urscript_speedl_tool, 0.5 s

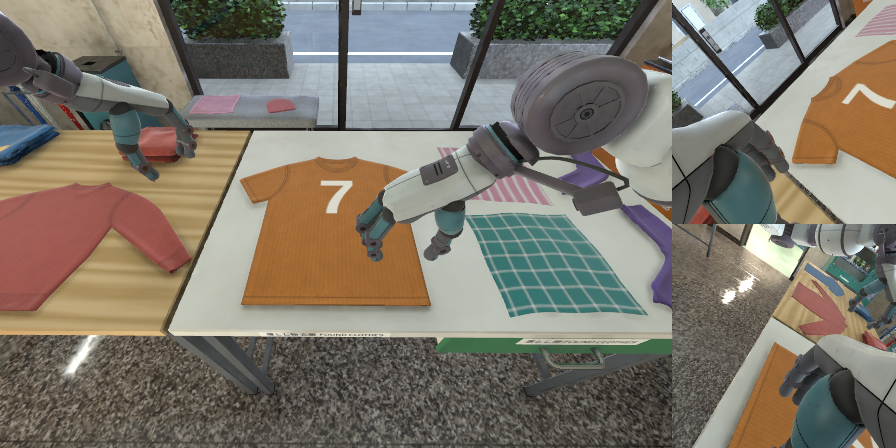R 107 329 242, 0 100 0, -100 0 7, 64, tips 22 16 153, 30 100 155, 6 99 155. L -328 293 434, 0 100 -1, -41 -1 -91, 63, tips 22 -16 153, 30 -100 155, 6 -99 155. Base. Head 0 48. Camera 1276, 0 74 67, 100 0 0

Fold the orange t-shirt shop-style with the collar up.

speedl(in_tool([0.000, 0.003, 0.035, -0.01, -0.01, -0.02]), a=5) # right
rq_move(152) # right
set_thumb([0.000, 0.013, -0.002]) # right
set_index([0.000, -0.011, -0.002]) # right
set_middle([0.000, -0.004, 0.000]) # right
speedl(in_tool([0.122, -0.154, 0.021, 0.00, -0.01, 0.48]), a=5) # left
rq_move(150) # left
set_thumb([0.000, -0.012, -0.002]) # left
set_index([0.000, 0.014, -0.002]) # left
set_middle([0.000, 0.002, -0.002]) # left
set_base([0.000, 0.000, 0.000])
set_head([0.00, 0.00])
